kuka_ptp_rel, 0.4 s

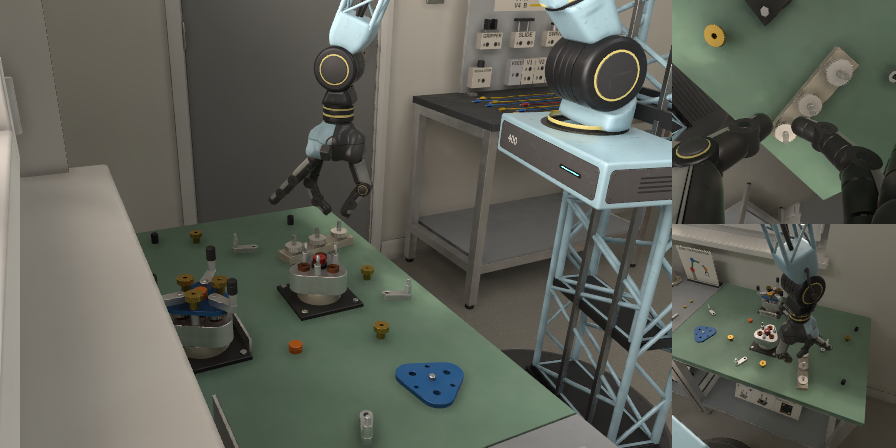R joints -1 30 -13 131 18 21 2, 532 -91 112, 1 -1 -100, 87 -49 1, 18, tips 0 -24 175, 30 121 160, 0 18 177, -30 122 160. Torso joints 480. Base. Camera 792 1020 562, -21 -89 -40, -98 22 2

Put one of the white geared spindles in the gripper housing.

PTP_REL {A1 3.61, A2 0.54, A3 0.37, A4 0.47, A5 0.51, A6 -0.79, A7 -1.99}
GRIP(18.3)
SET_thumb({thumb_x 0.0, thumb_y 0.8, thumb_z -0.4})
SET_index({index_x 0.0, index_y -0.2, index_z 0.2})
SET_middle({middle_x 0.0, middle_y 2.3, middle_z 2.0})
SET_ring({ring_x 0.0, ring_y -0.6, ring_z 0.5})
